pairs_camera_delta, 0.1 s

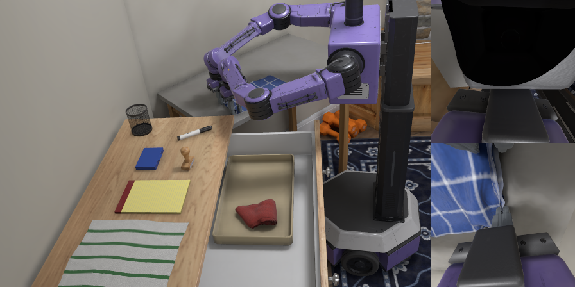R 28 -190 2031, 15 78 61, -83 43 -36, 3. L 86 -142 1946, 16 77 62, 90 -37 22, 23. Base. Camera 1093, -14 -81 -57

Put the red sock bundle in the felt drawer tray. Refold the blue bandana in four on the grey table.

R: position x=+0 y=+1 z=+1 grip=+3 | L: position x=+0 y=+2 z=+2 rotation rx=+0.9 ry=+5.2 rz=+3.7 grip=+4 | base forward=+0 left=+0 turn_left=+0.0
